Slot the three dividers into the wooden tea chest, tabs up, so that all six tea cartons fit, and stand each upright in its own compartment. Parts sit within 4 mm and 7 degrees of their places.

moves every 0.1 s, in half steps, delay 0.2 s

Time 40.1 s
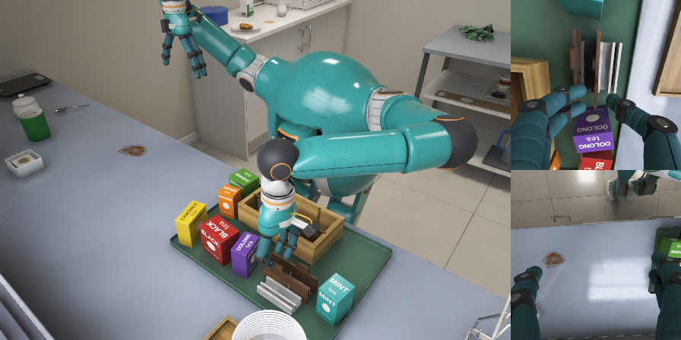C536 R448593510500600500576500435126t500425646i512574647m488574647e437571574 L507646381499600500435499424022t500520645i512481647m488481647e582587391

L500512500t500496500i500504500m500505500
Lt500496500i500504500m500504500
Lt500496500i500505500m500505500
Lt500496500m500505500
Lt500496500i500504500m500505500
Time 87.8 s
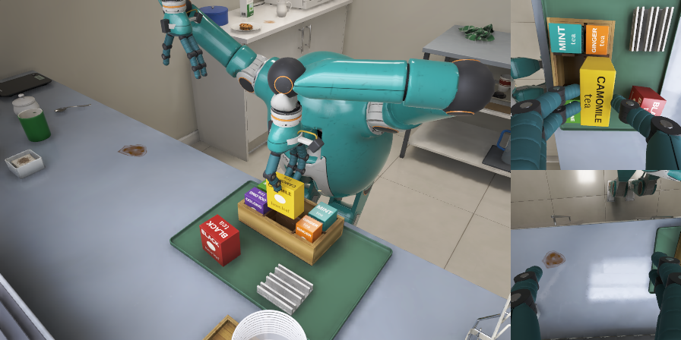C536 R448593510500600500576500435126t500425646i512574647m488574647e437571574 L514624416500600500433501426033t500526645i512475647m488475646e587566402

L500510503505502503500
L500522503511502508500
L502530501510502507500
L502536501
L500548500
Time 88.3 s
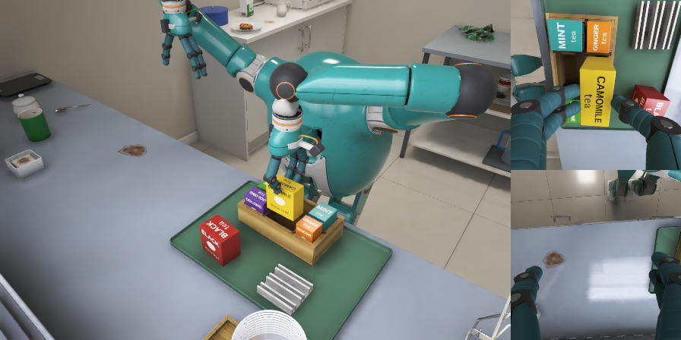C536 R448594510500600500576500435126t500425646i512574647m488574647e437571574 L513626417498600505432502427033t500526645i512475647m488475646e588568401

L500558500
L500558500
L500550500e495510494
L500534500
L500518500
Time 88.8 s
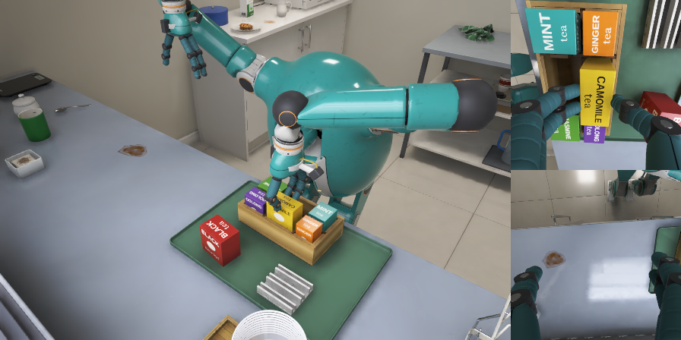C536 R448594510500600500576500435126t500425646i512574647m488574647e437571574 L514640417497600506432503427033t500526645i512475647m488475646e588573398

L500508500
hold
hold
L500502500t500495499i500504499m500504499
Lt500501500i500501500m500501500
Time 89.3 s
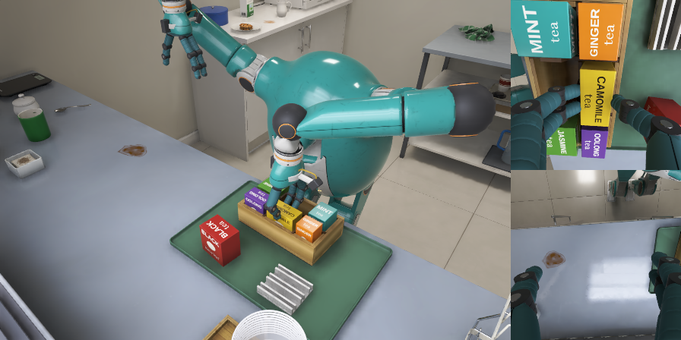C536 R448594510500600500576500435126t500425646i512574647m488574647e437571574 L514645417497600506432503427033t500526645i512475646m488475646e588574397

Lt500502500i500498500m500498500
L500496500t500502500i500497500m500497500
L500484500t500503500i500495500m500495500
L497472498t500507500i500492500m500492500
L477476494t500515500i500485500m500485500
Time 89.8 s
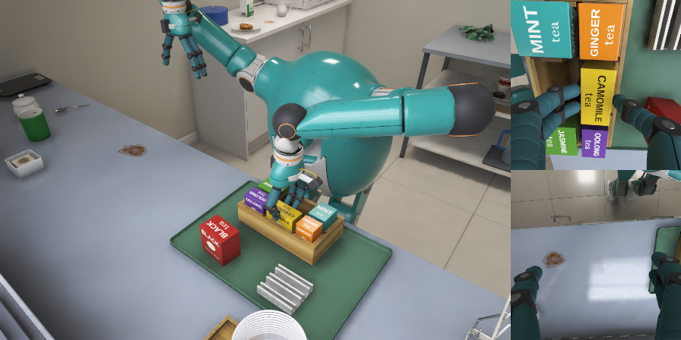C536 R448594510500600500576500435126t500425646i512574647m488574647e437571574 L514644417497600506432503427038t500528646i512473646m488473646e587574397

L455488488498504499500t500515500i500485500m500486500
L421496476495506497500i500489500
L392500470494508498500m500495500
L381502467494508498500e381506519
L385502468494508498500e384512526
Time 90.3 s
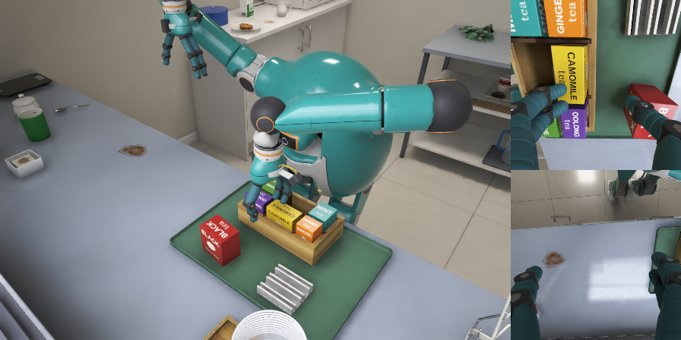C536 R448593510500600500576500435126t500425646i512574647m488574647e437571574 L500640413498600504430502429070t500544646i512457647m488458647e578573398

L410508475493506500500e412514524
L438516483494504501500
L470512491
hold
hold
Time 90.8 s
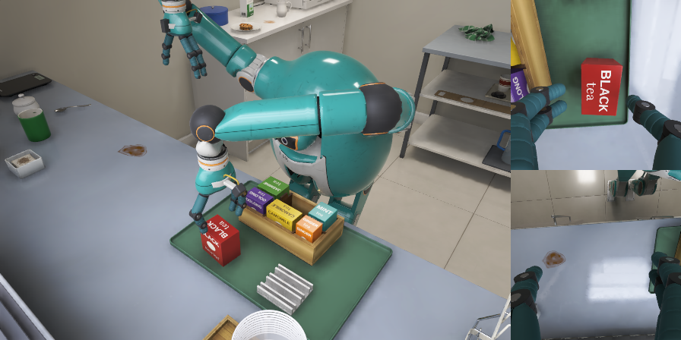C536 R448593510500600500576500435126t500425646i512574647m488574647e437570574 L476642407500600500426500433072t500545646i512456646m488457647e552576404

hold
hold
L500514497t500496500i500504500m500504500
L501528496500498500500t500495500i500505500m500505500
L501528496i500505500
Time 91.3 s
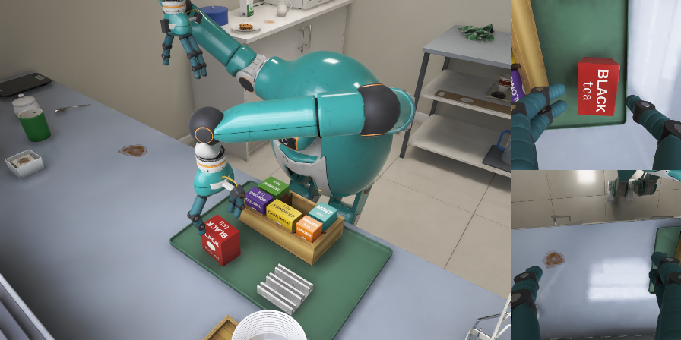C536 R448594510500600500576500435126t500425646i512574647m488574647e437570574 L476642407500600500426500433072t500545646i512456646m488457647e551577404

L501520498t500495500i500505500m500505500
L500512500t500495500i500505500m500505500
Lt500495500i500505500m500505500
Lt500495500i500505500m500505500
Lt500495500i500505500m500505500
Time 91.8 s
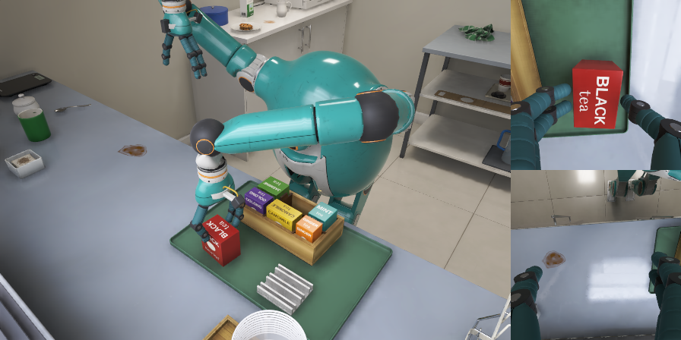C536 R448594510500600500576500435126t500425646i512574647m488574647e437570574 L476648406500600500426500433057t500538646i512463647m488464647e550579403

Lt500495500i500505500m500505500
L499496502t500498500i500501500m500501500
L500476500t500494498i500504499m500504499
L502450501t500490498i500506499m500507499
L508422503t500489497i500508498m500508498
L519406508t500489498i500508499m500509499
